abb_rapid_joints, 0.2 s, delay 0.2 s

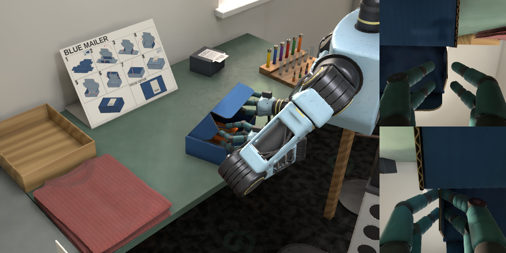R joints 37 40 -102 115 -52 -87 18, 438 -110 916, 99 0 -14, 0 100 1, 0, tips 19 -10 129, 19 3 129, -19 6 130, -19 -8 131. L joints 37 38 -109 121 -54 -99 16, 380 99 923, 99 1 -15, -2 100 -1, 26, tips 18 21 131, 19 -21 131, -19 -21 131, -19 21 131. Torso joints 758. Base. Camera -128 1197 1807, 41 -70 -58, -86 -51 0
T_ROB_R: MoveAbsJ [37.4,40.4,-101.7,115.4,-51.6,-87.2,18.3], vmax, fine, tool0;
T_ROB_R: g_MoveTo 0.0;
T_ROB_R: Set_thumb [18.6,-10.1,128.9];
T_ROB_R: Set_index [18.6,3.4,128.9];
T_ROB_R: Set_middle [-18.6,5.5,130.2];
T_ROB_R: Set_ring [-18.6,-7.7,130.9];
T_ROB_L: MoveAbsJ [36.8,37.5,-109.4,120.8,-54.4,-98.8,16.3], vmax, fine, tool0;
T_ROB_L: g_MoveTo 25.5;
T_ROB_L: Set_thumb [18.5,21.1,131.0];
T_ROB_L: Set_index [18.6,-20.6,131.4];
T_ROB_L: Set_middle [-18.6,-20.5,130.6];
T_ROB_L: Set_ring [-18.6,20.9,130.9];
Set_torso [758.2];
Set_base [0.0,0.0,0.0];

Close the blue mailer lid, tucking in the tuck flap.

T_ROB_R: MoveAbsJ [37.4,40.3,-101.8,115.1,-51.8,-87.2,18.3], vmax, fine, tool0;
T_ROB_R: Set_thumb [18.7,1.2,124.0];
T_ROB_R: Set_index [18.6,-13.0,119.6];
T_ROB_R: Set_middle [-18.6,-14.6,118.2];
T_ROB_R: Set_ring [-18.6,17.8,115.1];
T_ROB_L: MoveAbsJ [50.7,31.4,-123.9,121.6,-44.0,-109.6,24.6], vmax, fine, tool0;
T_ROB_L: g_MoveTo 29.3;
T_ROB_L: Set_thumb [18.5,26.0,130.9];
T_ROB_L: Set_index [18.6,-25.5,130.9];
T_ROB_L: Set_middle [-18.6,-25.6,130.6];
T_ROB_L: Set_ring [-18.6,25.9,130.9];
